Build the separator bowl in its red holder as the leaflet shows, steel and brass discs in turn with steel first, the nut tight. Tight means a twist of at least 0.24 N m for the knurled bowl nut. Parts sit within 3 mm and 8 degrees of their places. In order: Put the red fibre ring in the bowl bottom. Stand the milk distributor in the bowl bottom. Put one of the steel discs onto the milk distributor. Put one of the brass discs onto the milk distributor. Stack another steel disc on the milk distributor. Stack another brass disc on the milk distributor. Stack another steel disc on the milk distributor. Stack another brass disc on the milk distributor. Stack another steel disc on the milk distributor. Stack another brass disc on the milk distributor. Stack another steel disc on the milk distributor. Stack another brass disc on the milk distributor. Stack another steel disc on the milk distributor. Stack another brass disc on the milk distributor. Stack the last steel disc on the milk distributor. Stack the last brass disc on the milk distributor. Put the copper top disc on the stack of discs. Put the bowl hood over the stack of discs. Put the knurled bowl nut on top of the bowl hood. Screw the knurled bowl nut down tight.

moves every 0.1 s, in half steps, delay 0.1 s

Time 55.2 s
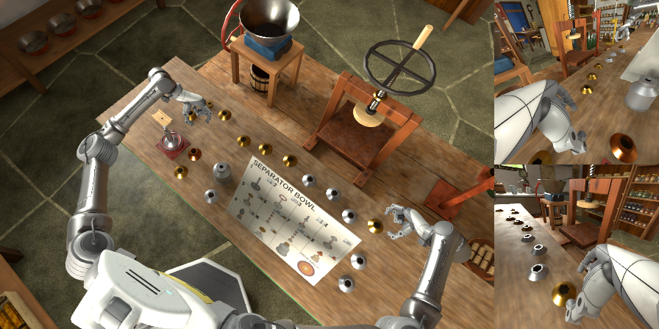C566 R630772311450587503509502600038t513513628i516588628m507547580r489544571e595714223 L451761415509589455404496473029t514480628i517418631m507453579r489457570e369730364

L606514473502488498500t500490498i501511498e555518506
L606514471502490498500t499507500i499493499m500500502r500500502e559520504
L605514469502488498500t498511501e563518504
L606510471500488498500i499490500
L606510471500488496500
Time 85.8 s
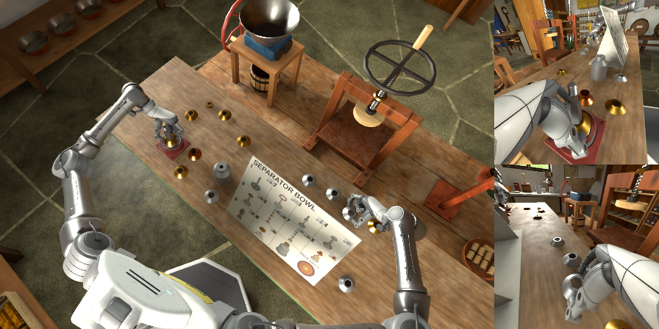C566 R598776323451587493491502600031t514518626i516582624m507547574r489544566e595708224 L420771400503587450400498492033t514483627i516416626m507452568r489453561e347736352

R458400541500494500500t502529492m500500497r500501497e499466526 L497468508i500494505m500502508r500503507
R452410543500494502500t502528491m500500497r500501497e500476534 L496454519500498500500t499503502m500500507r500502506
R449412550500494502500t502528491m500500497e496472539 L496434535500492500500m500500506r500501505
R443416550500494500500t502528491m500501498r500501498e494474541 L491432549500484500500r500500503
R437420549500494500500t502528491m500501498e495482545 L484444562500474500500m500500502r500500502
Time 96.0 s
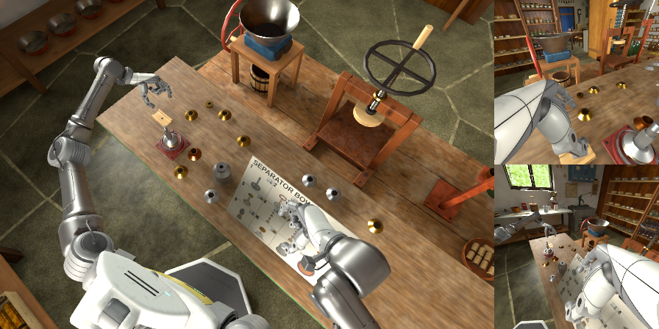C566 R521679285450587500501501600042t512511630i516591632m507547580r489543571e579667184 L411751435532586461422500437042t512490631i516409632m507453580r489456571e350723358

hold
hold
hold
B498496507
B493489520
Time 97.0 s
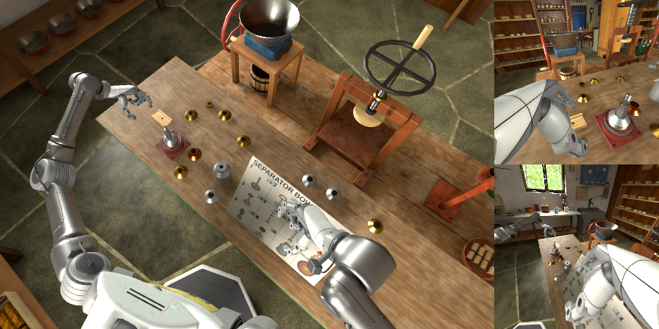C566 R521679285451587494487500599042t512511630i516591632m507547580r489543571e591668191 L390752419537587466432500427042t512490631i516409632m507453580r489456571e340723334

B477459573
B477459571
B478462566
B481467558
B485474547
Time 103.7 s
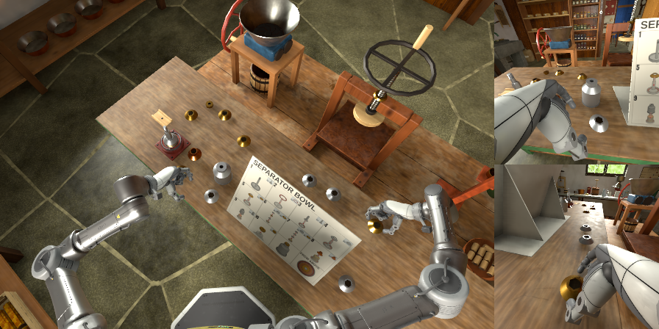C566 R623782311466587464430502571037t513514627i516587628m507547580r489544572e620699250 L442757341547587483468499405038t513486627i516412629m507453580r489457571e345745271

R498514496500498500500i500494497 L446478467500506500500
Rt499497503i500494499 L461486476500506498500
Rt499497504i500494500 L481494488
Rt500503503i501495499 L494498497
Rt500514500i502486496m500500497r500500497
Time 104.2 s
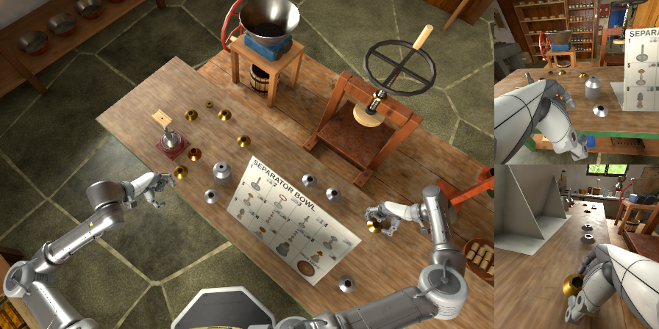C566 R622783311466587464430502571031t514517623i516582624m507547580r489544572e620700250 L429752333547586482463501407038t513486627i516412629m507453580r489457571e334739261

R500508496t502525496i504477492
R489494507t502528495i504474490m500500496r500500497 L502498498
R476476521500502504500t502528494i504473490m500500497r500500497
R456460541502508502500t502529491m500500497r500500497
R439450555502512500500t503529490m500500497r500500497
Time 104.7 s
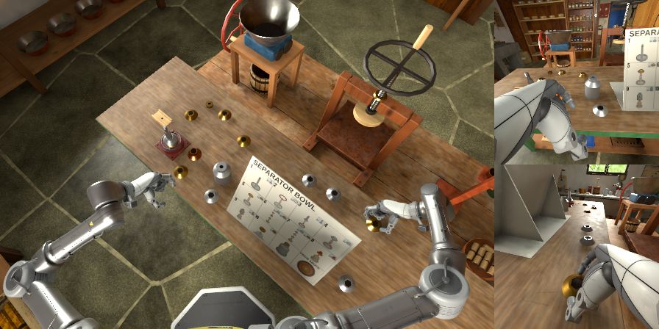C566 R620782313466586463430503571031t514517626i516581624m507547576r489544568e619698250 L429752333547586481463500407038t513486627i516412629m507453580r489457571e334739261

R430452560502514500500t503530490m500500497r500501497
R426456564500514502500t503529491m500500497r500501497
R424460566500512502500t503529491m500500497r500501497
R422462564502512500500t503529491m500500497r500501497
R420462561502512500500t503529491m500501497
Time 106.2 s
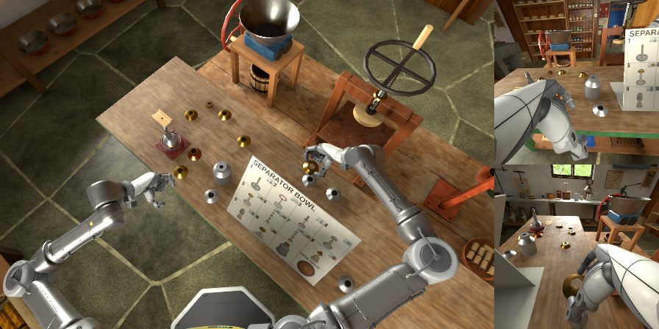C566 R556752361456586476456503590031t514517625i516582624m507548567r489546560e611690268 L429752333547586482463500407038t513486627i516412629m507453580r489457571e334739261

R408468540502512500500t503529490
R405468538502512500500t503529490
R405470536500512500500t503529490
R403470534500512500500t503529491
R403472532502514500500t503529491e451478551
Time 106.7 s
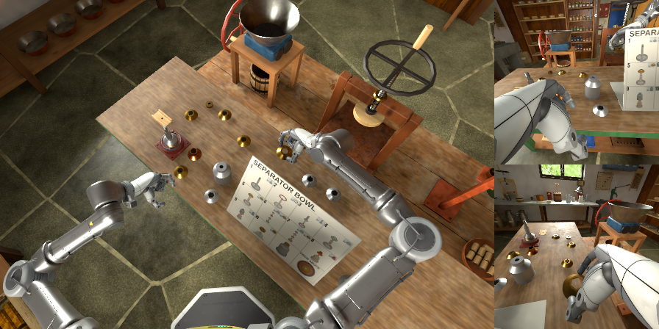C566 R531744373454586481466503594031t514518625i516582624m507548567r489546560e602686280 L429752333547586482463500407038t513486627i516412629m507453580r489457571e334739261

R401472530502514500500t503529491
R400474526502514500500t503529491
R400476524502514500500t503529491
R400478524502516500500t503529491
R400480522500516500500t503529491e431486549
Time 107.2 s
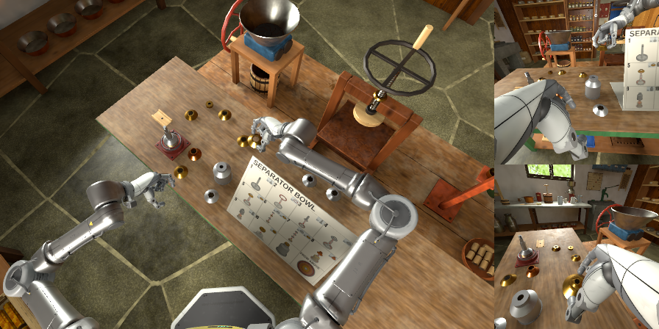C566 R504737382452587487477502597031t514518625i516582624m507548567r489546560e588681293 L429752333547586482463500407038t513486627i516412629m507453580r489457571e334739261

R398482521500516502500t503529491
R397486519502518500500t503529491
R397490517502518500500t503529491
R397490517502518502500t503529491
R397494517500520502500t503529491e410510542
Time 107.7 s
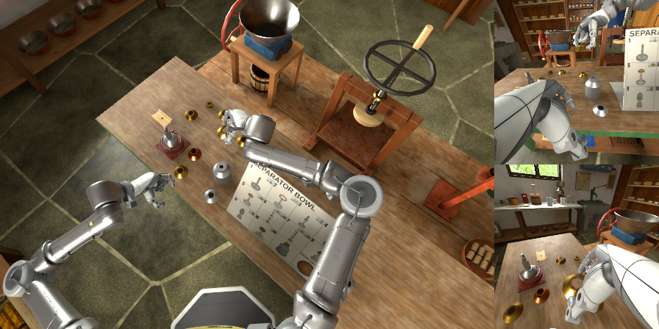C566 R476733388451587494492502600031t514518625i516582624m507548567r489546560e570679305 L429752333547586482463500407038t513486627i516412629m507453580r489457571e334739261

R397498517500522500500t502529491e401510538
R397502517502522500500t502529491e395512535
R397508517502524500500t502529490e390518529
R399514517502526500500t502529490e384524524
R403522518502528500500t502529491e381530516
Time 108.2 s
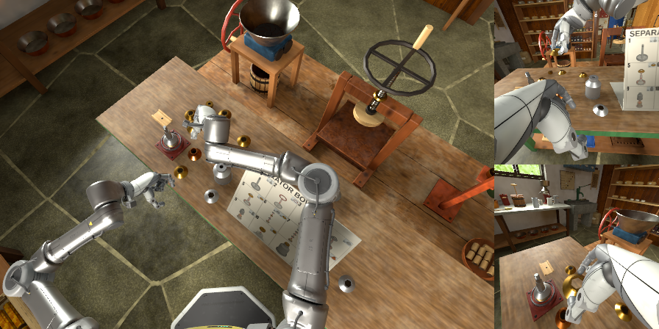C566 R448733394450587504512502599031t514518625i516582624m507548567r489546560e544681314 L429752333547586482463500407038t513486627i516412629m507453580r489457571e334739261

R414526519500530500500t502528491e380532508
R435526515500522500500t502528491e400532504
R459522510t502529491e432528501
R483512506502504502500t502529491i504474490e466520500
R498504500t502529491
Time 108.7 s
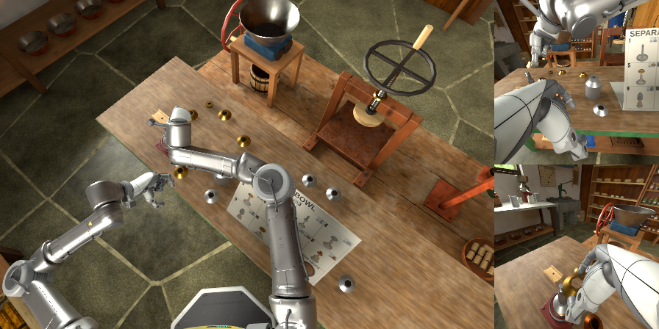C566 R427740399453587513531502595031t514518625i516582624m507548567r489546560e518687316 L428752333547586482463500407038t513486627i516412629m507453580r489457571e334739261

Rt502529491
Rt502528491
Rt502528491
Rt502529491
R506498497t502529491
R508498497t502529491 L504498498
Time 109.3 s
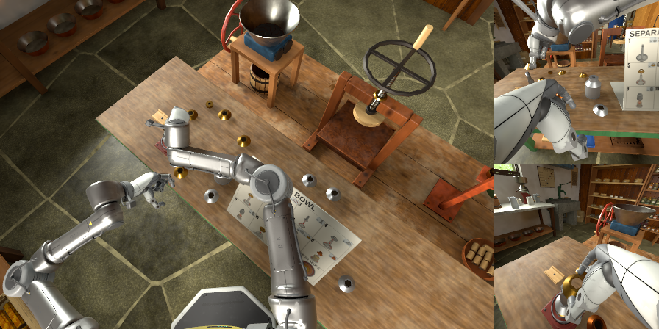C566 R426741399452587514531502595031t514518625i516582624m507548567r489546560e517688316 L428752333547586482463500407038t513486627i516412629m507453580r489457571e334739261

Rt502528491
Rt502528491
Rt502529491
Rt502529491
R494500501t502529491
R475504507t502528491
R463518510500502500500t502528491
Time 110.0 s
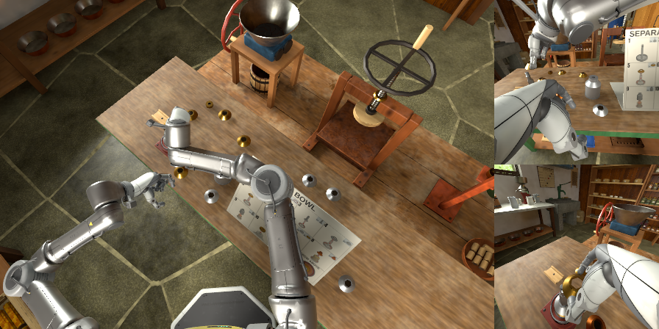C566 R426741399452587514531502595031t514518625i516582624m507548567r489546560e517689316 L429752333547586482463500407038t513486627i516412629m507453580r489457571e334739261

R467546509t502529491
R478568504t502529491i504474491e457548494
R492570501t502529491
R502560498t502528491
R506556497t502528491i505473490
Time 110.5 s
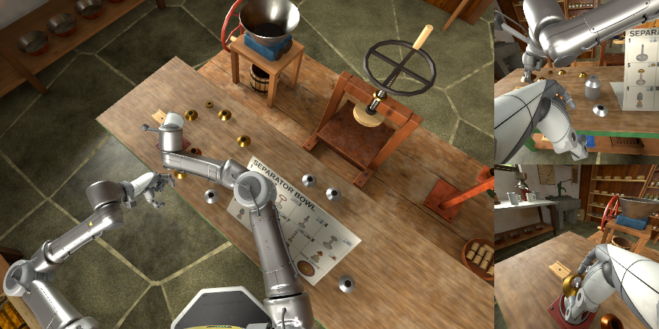C566 R419753402452587514532502595031t514518624i516582625m507548567r489546560e506698315 L429752333547586482463500407038t513486627i516412629m507453580r489457571e334740262

R504552498t502528491
R502548498t502528491
R502538498t501517496i502483495
R504520498t500502500i499498499
R504506498t500499501i499501501
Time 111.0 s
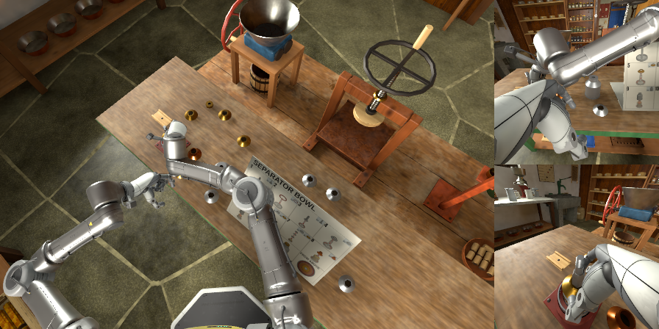C566 R419768402452587514532502595030t514519624i518582625m507548567r489546560e504708315 L429752333547586482463500407038t513486627i516412629m507453580r489457571e334740262

Rt499498501i499502501
Rt500498502i500502502
Rt499497503i500503503m500499502r500499502
R504488496t499494505i500507506m500499506r500499505
R511466493t499494504m500498508r500499506e507476505
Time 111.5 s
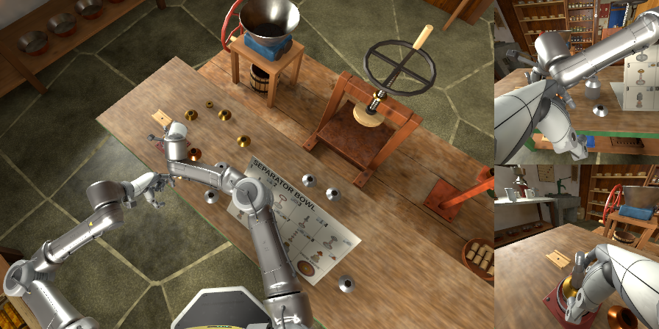C566 R419769402452587514532502595034t514516626i516584627m507548568r489546560e504708315 L429752333547586482463500407038t513486627i516412629m507453580r489457571e334740262

R525442491500498500500t499497502m500499508r500499506e527454509
R545424489498496498500t500498500i500501500m500500506r500499505
R563418487493490495500t501503497i500498497m500501505r500499505
R577420488489480489500t501506497i500497500m500501502r500499503
R588428491485472488500t501502498i500500499m500500501
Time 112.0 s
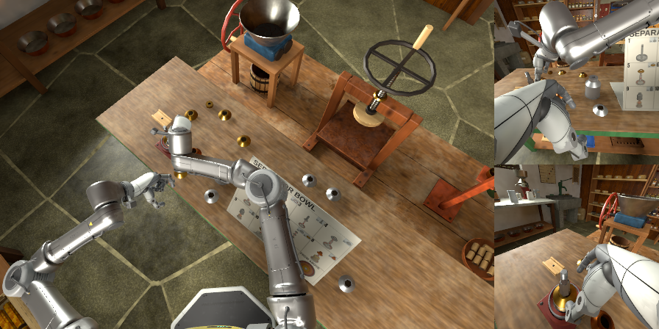C566 R427754400453588512529503596040t513512629i516590631m507547579r489544570e516696317 L429752333547586482463500407038t513486627i516412629m507453580r489457571e334739261

R595436490485472490500i500500499e572446495
R601448487487474491500i500500498e573452490
R607456487489476491500
R609466485489476493500
R611478482490478497500
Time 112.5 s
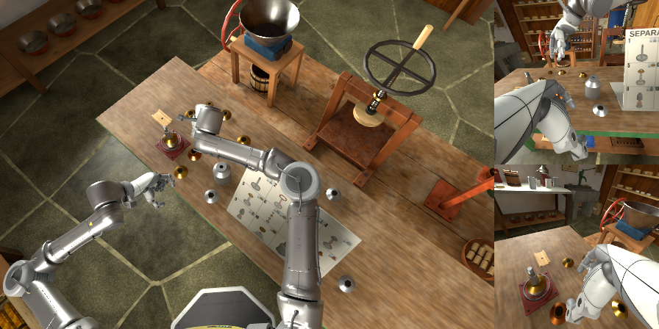C566 R453739397461592492507512599037t513514627i516588629m507547580r489543571e538681315 L429752333547586482463500407038t513486627i516412629m507453580r489457571e334739261

R613486482492480499500e581496482
R615494480492482499500e578498478
R612498478494484499500e576502474
R612504474494484499500
R612510474496484500500
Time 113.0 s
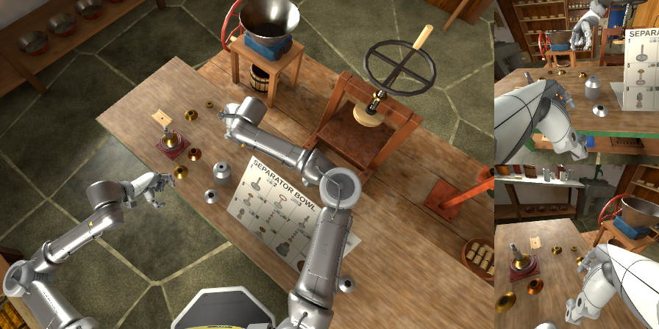C566 R482736392465592479490518598038t513513627i516588629m507547580r489543571e561679309 L429752333547586482463500407038t513486627i516412629m507453580r489457571e334739261

R612514472496486500500
R610516471496486502500
R607518469496486502500e561512464
R605520467498488502500
R603522465498488502500
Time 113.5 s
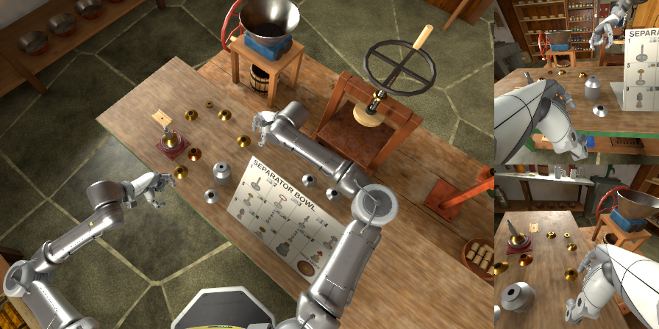C566 R512740384467590472477521595038t513514627i516588629m507547580r489543571e582683298 L429752333547586482463500407038t513486627i516412629m507453580r489457571e334739261

R605526463498488504500
R603526463498490504500
R603528461500490504500
R600530459500490504500e542518457
R598532458501490506500e536512460
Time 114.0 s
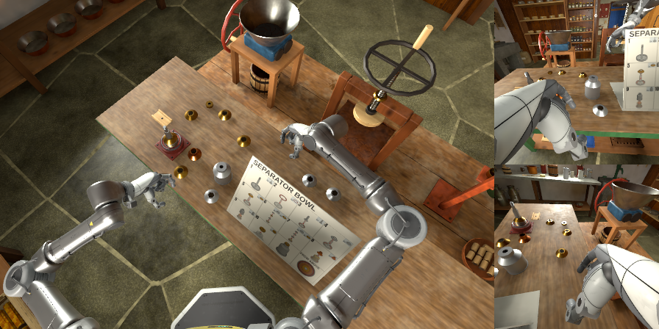C566 R540747375467589469467520592038t513514627i516588629m507547580r489543571e598688285 L429752333547586482463500407038t513486627i516412629m507453580r489457571e334739261

R596532458501488506500
R596532456503488506500
R596536454503490506500
R596538452505490506500
R594538452505488508500
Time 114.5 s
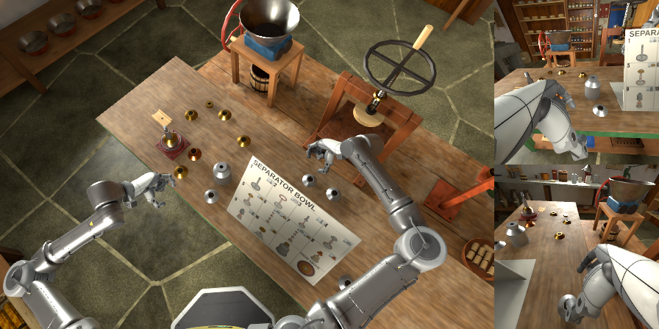C566 R566757363465588468457516589038t513514627i516588629m507547580r489543571e608692272 L429752333547586482463500407038t513486627i516412629m507453580r489457571e334739261

R589540449505488510500
R583544447507488511500
R569544453509488511500e510526483
R544540461509490509500e505518493
R521528474505494506500e501516494
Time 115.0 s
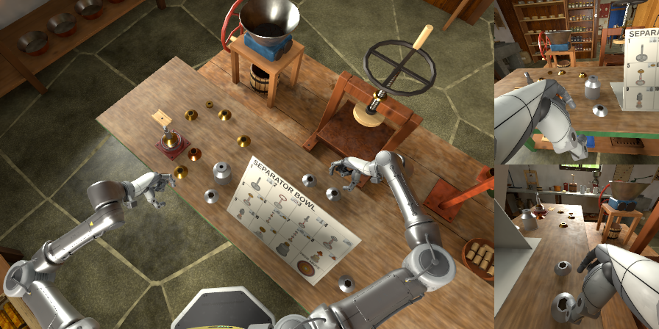C566 R589769350461587470447505584038t513514627i516588629m507547580r489543571e614699263 L429752333547586482463500407038t513486627i516412629m507453580r489457571e334739261

R507514487
hold
hold
hold
hold
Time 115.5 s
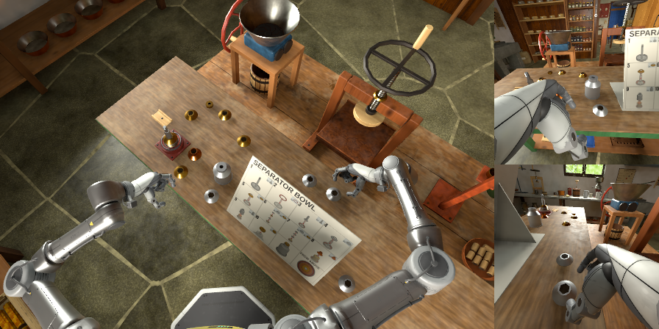C566 R592773347459586471444502583038t513514627i516588629m507547580r489543571e615701262 L429752333547586482463500407038t513486627i516412629m507453580r489457571e334739261

R498496496
R494496497
hold
hold
L515508507500498500500
L532518515
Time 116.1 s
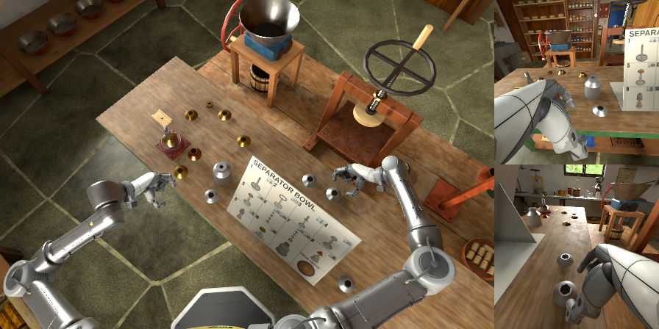C566 R591773347459586470444502583038t513514627i516588629m507547580r489543571e615700262 L429752333547586482464500407038t513486627i516412629m507453580r489457571e334739261

L551528523500496502500
L563536528498494502500
L570542531500494500500
L571546529500494500500
L567546523
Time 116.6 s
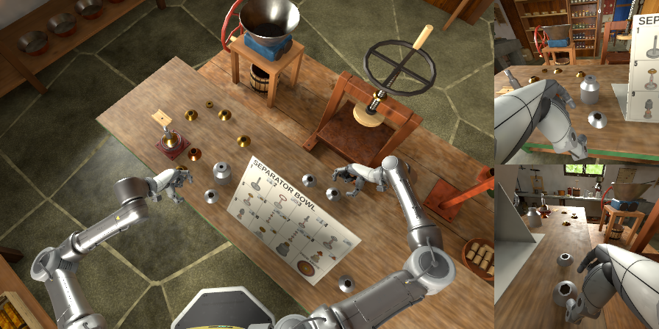C566 R592773347459586470444502583038t513514627i516588629m507547580r489543571e615700262 L445762341547587482467498406038t513486627i516412629m507453580r489457571e346747271

L560546518500496500500
L543542510
L526532501502496500500
L512518497
hold
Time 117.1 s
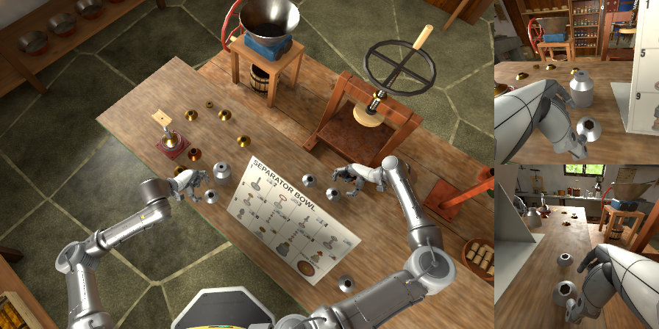C566 R592773347459586470444502583038t513514627i516588629m507547580r489543571e615700262 L458772344547587483470498405037t513486627i516412629m507453580r489457571e359756276

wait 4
L496498498
hold
hold
hold
L506512495
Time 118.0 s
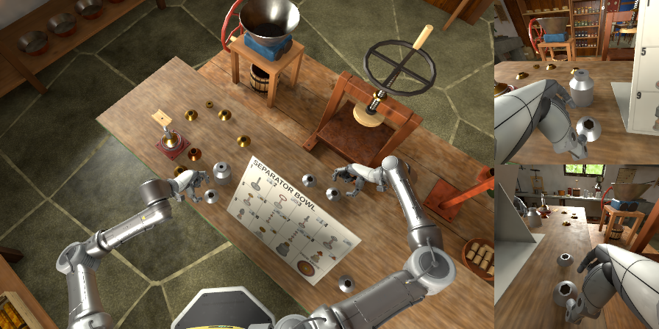C566 R592773347459586470444502583038t513514627i516588629m507547580r489543571e615700262 L458773345547587484470498405037t513486627i516412629m507453580r489457571e359757276

L513528493500502500500
L521538490
L523540490
L519536490
L515526490t500498498i500502498
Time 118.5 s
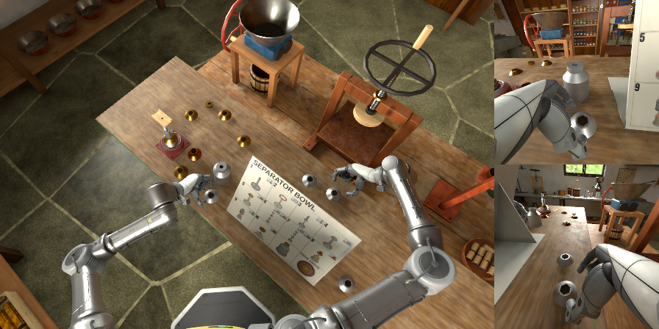C566 R592773347459586470444502583038t513514627i516588629m507547580r489543571e615700262 L462780343547587483469498405037t513486627i516412629m507453580r489457571e362762275

L507516493t501495495i500505495
L504516496t501495496i500506496
L500514498i500506498
Li500506500
Lt499503504
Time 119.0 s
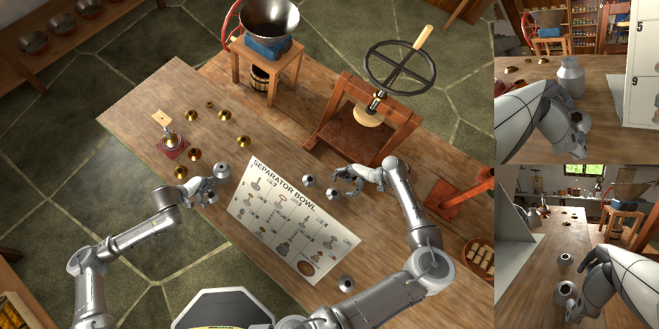C566 R592773347459586470444502583038t513514627i516588629m507547580r489543571e615700262 L464783342547587484469499405031t514482622i517417623m507453580r489457571e364764274

Lt500501504i500501500
Lt500490502i501510497m500500498r500500498
L498508496t501481498i503520493m500500496r500500497
L492490499t502474495i505527489r500500497
L482470504500498500500t502474494m500500497r500500497
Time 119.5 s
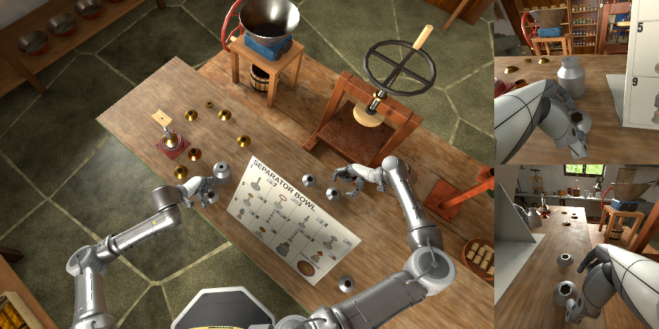C566 R592773347459586471444502583038t513514627i516588629m507547580r489543571e615700262 L464783342547587483469498405030t514481624i516417624m507453579r489457570e364763274

L463446516502494498500t502472492m500500497r500500497
L444432526502490498500t502471491m500500497r500500497
L435428535500488500500t503471491m500500497r500500497
L434432541500488500500t503471491m500500497r500499497
L437434549500488500500t503471491m500500497r500499497
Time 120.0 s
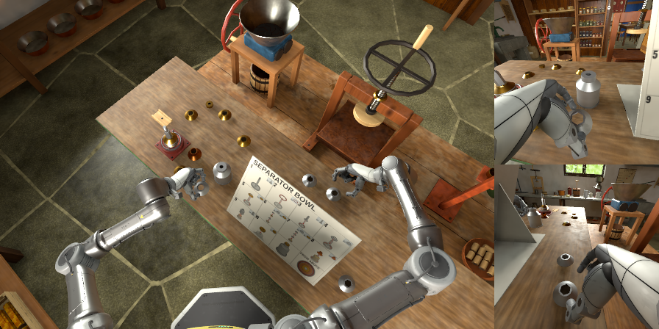C566 R591773347459586471444502583038t513514627i516588629m507547580r489543571e615700262 L453770348548587486476498403030t514483625i518419624m507453574r489456565e357756276

L437438553500488500500t503471491i503526490m500500497r500499497
L440438557500488500500t503471491m500500497r500499498
L440440559502490500500t503471491m500499498
L442444562502490502500t503471491m500499498r500498499
L443448566500488502500t503471491m500499499
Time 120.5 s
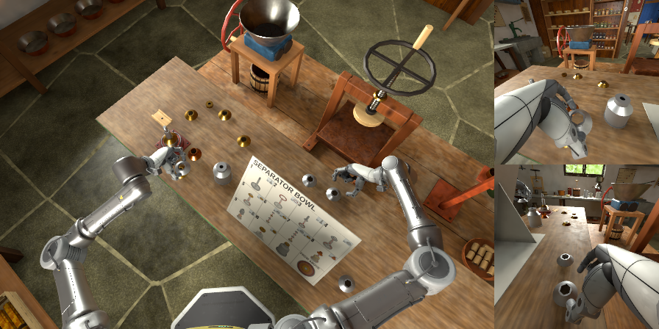C566 R592773347459586470444502583038t513514627i516588629m507547580r489543571e615700262 L437754363550586491486498401030t514482625i518419624m507453569r489455561e352743280

L443452568500488500500t503471491i503526490m500499499
L441458570502488500500t503471491
L439464573502486500500t503472491
L439470575502486500500t504472491
L443480574502484500500t504472491
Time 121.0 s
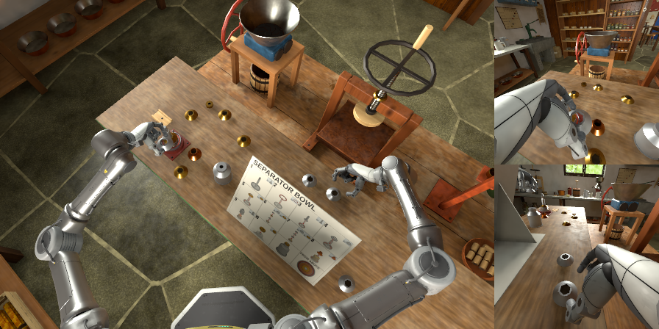C566 R592773347459586470444502583038t513514627i516588629m507547580r489543571e615700262 L421742383550586496497498400031t514482625i517418624m507451568r489453560e354732287

L449490570502482502500t504472491e527470529
L467502554502484502500t504472491e525480524
L486508536502488502500t504472491
L496508517t504472491
Lt504472491
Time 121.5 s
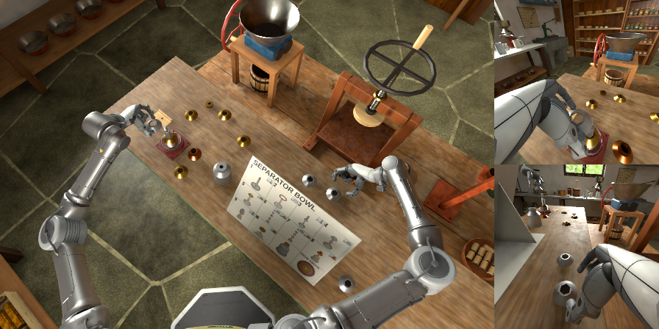C566 R592773347459586470444502583038t513514627i516588629m507547580r489543571e615700262 L411740400550586503510498401031t514482624i517418624m507451568r489453560e360726293

Lt504472491
Lt504472491
L500500498t504472491
Lt504472491
L510502499t504472491
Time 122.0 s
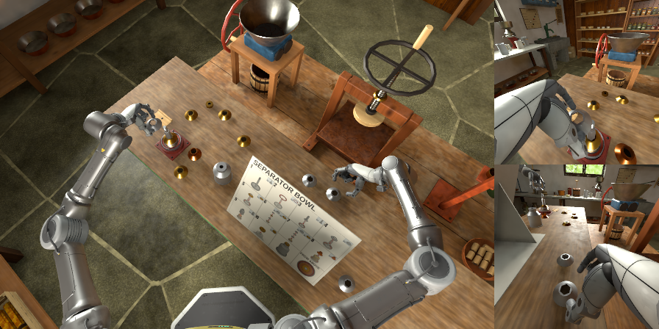C566 R592773347459586470444502583038t513514627i516588629m507547580r489543571e615700262 L411741401550587504511498401031t514482624i517418624m507451568r489453560e360726293

L530504501500498500500t504472491
L540524502t504472491
L534552500t504472491
L518568500t504472491
L508566497t504472491
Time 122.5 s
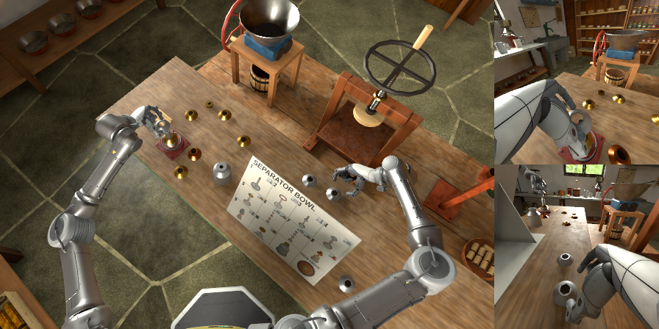C566 R592773347459586470444502583038t513514627i516588629m507547580r489543571e615700262 L418747402549587504511498401031t514482624i517418624m507451568r489453560e364730294

L500560496t504472491i504526490
L498554496t504472491
L498548498t504472491
L500542498t504472491
L500532498t502485497i502514496
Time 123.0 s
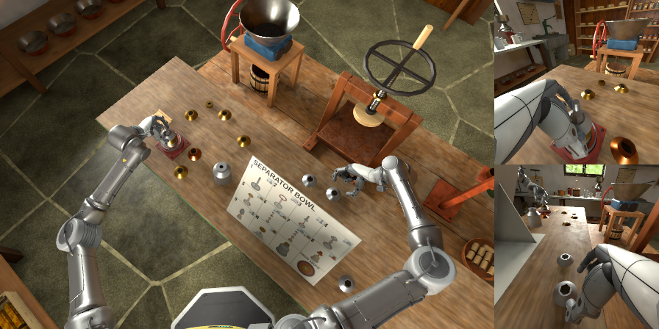C566 R592773347459586470444502583038t513514627i516588629m507547580r489543571e615700262 L419763402549587504511498401031t514482624i517418624m507451568r489453560e366738292

L498516496t500501500i500501500
L498504496t500501501i500499501
hold
Lt500502502i500497502m500500501
Lt499506504i500494505m500501506r500502505
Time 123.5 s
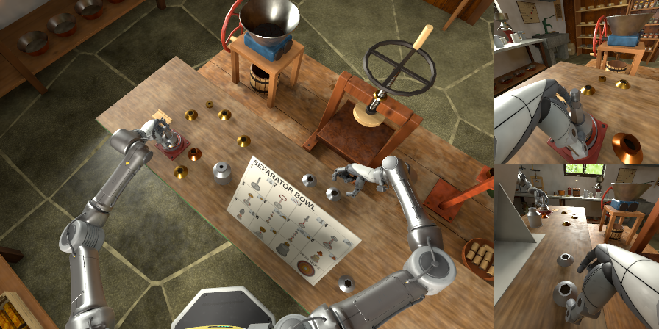C566 R592773347459586470444502583038t513514627i516588629m507547580r489543571e615700262 L419768402550587504511498401032t514483625i517418625m507451568r489453560e366741291

L496488498t498507505i499493506r500503507
L490468497t499504503m500500506r500503507
L475448491t499503501i499498502m500500506r500501506
L458434482504502500500m500501506
L450442463506506501500t501496498i500501500m500501505r500500503e447476475
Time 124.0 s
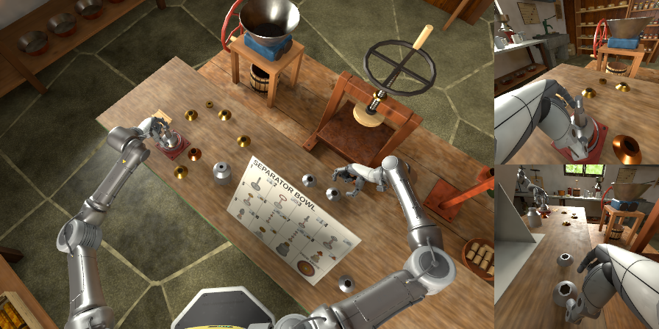C566 R592773347459586470444502583038t513514627i516588629m507547580r489543571e615700262 L417762401549587504512498401042t512489630i516410632m507452576r489457568e364738291

L447468437506508503500t501492497i500505500m500500501r500500501
L463494417506512503500t501497498i500501499m500500501
L491516410502516502500t500498500i500502500
L521532415498518500500t500493500i501508499m500500498r500500498
L547540427494518497500t500501500i500500499m500500501r500500501
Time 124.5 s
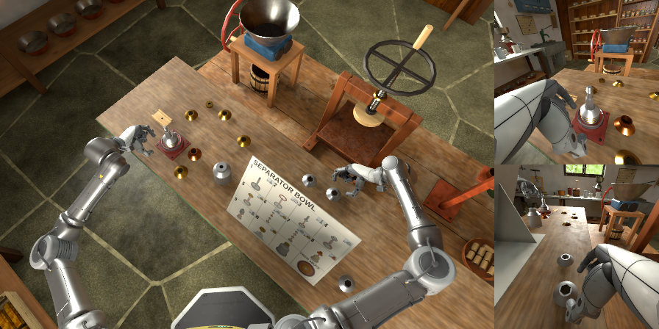C566 R591773347459586470444502583038t513514627i516588629m507547580r489543571e615700262 L407756385547588505503504400036t513485628i516412631m507453580r489457571e348738279

L558548444492518497500t500496499i501503499m500500499r500500499
L560556462492518497500t500492498i501507498m500500497r500500497
L552554477494514497500t500504500i500497499m500500501r500500501
L535544484i499494499m500500502r500500502
L519528492498502498500
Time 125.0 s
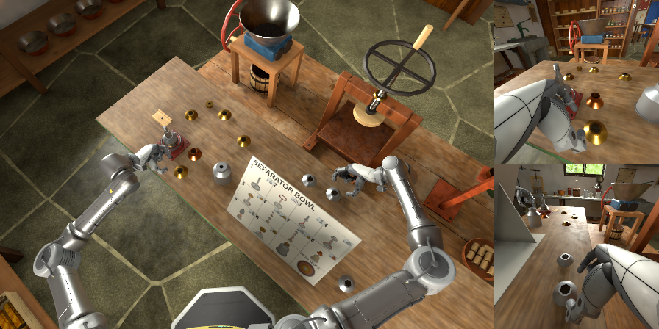C566 R592773347459586470444502583038t513514627i516588629m507547580r489543571e615700262 L421769371549587493488499401025t515478627i517420630m507453578r489457569e349746275

L508510495
hold
hold
hold
L506514497
